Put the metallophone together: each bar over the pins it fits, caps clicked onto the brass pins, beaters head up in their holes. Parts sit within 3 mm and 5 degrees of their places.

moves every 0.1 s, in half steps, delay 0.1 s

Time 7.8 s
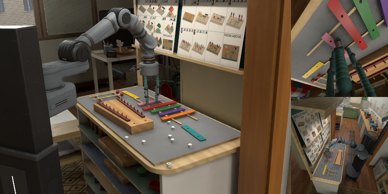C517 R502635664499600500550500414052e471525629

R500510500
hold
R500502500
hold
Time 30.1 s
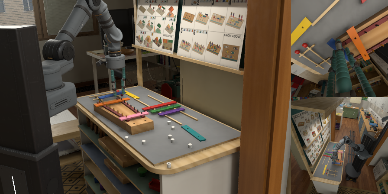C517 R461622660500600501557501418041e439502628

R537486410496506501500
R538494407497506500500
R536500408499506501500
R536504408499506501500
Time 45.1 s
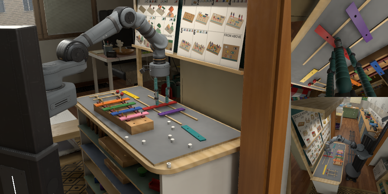C517 R515632649499600500549501413052e477524620

hold
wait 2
R500502500
R500506500
R500508500
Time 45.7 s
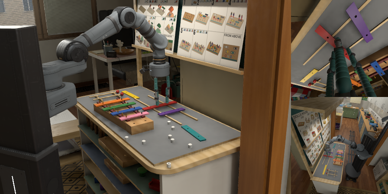C517 R515633649500600500549501413052e477524620

R500508500
R500508500
R500508500
R500508500
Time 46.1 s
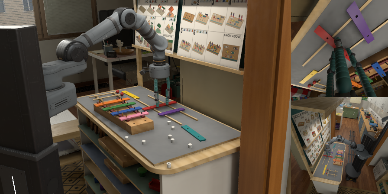C517 R515635649500600500549501413052e477525621

R501508501
R501508501
R500508500
R499508499
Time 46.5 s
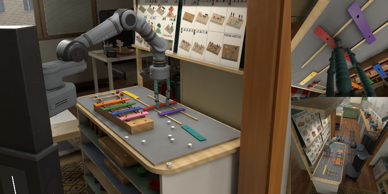C517 R515637649500600500549501413052e478527621

hold
R500500500
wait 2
R500500500500500500481
hold
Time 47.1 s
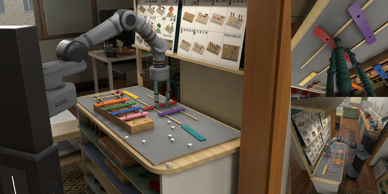C517 R515637649500600500549501413052e478527621

hold
hold
hold
hold
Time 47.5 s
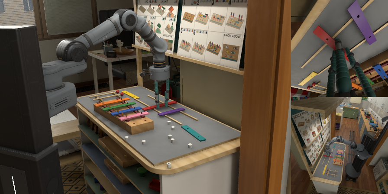C517 R515637649500600500549501413042e478527621

hold
hold
hold
hold
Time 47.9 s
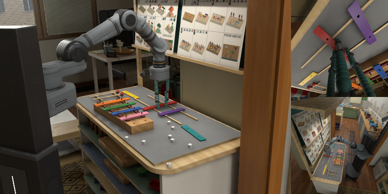C517 R515637649500600501549501413041e478527621

R500488500
R497474500
R487464501
R474460501
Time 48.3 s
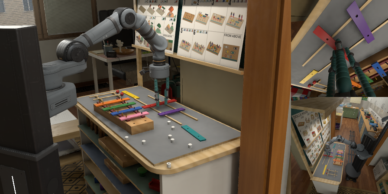C517 R514632649500600501549501413041e476523620

R450452504
R426448507
R411456505
R404470503
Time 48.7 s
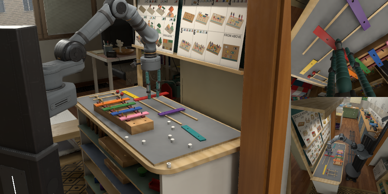C517 R499622650500600501549501413041e464510620

R401484500
R400494499
R398500500
R398504500
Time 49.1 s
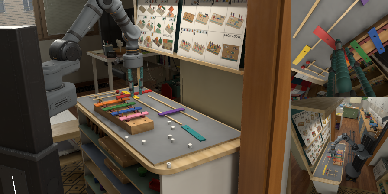C517 R477620650500600501549501413041e450502621

R400504499
R402504499
R415502501
R433500501
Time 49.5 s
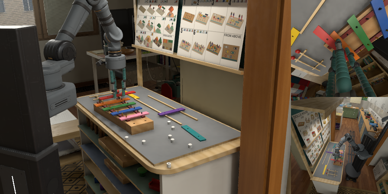C517 R458621650500600500549500413041e439499623

R459498499
R477500499
hold
hold
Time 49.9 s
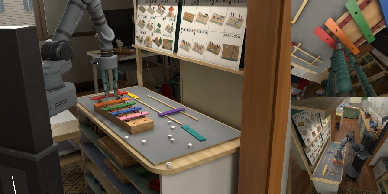C517 R450621650500600500549500413041e432497624

R500498500
hold
hold
hold
R500502500
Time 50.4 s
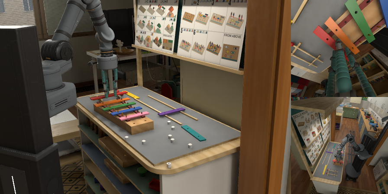C517 R450621650500600500549500413041e432497624

R499506501
R497508500
R499508499
R500510500
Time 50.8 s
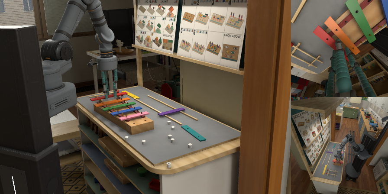C517 R450622650500600500549500413041e433498625

R500510500
R500510500
R500508500
R500506500
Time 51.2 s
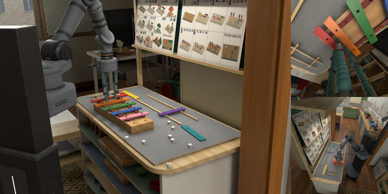C517 R450625650500600500549500413041e433499626

hold
hold
hold
R500500500501500501511
hold
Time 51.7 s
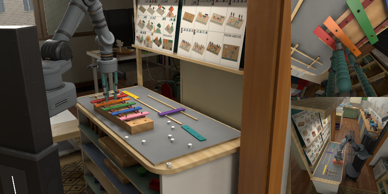C517 R450625650500600500549500413041e434500626

hold
R500500500
hold
hold
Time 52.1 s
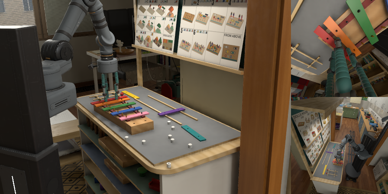C517 R450625650499600501549501413052e434500626

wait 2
R501488499
R504476499
R514478495
R532486490
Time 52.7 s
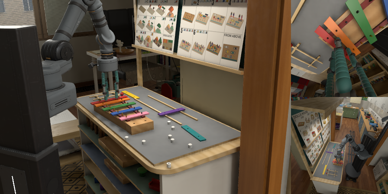C517 R451622649499600501549501413052e434497624

R562494482
R588498472
R601502469499500499500
R602506467
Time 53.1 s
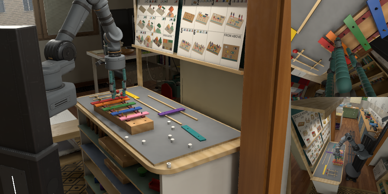C517 R466621645499600501549501413052e445499619

R599510467
R601514466
R601516466
R601518466
